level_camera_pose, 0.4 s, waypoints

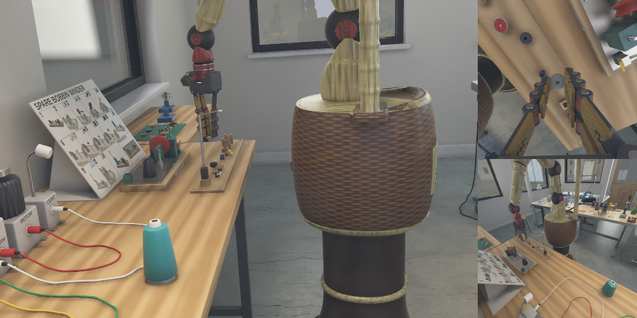R -116 371 1634, 0 100 0, -81 0 58, 22. Base. Camera 471, -2 28 96, 100 7 0
R471593658500600500419500558022 B500500500

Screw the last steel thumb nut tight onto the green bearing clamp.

R455587660500600501401500517014
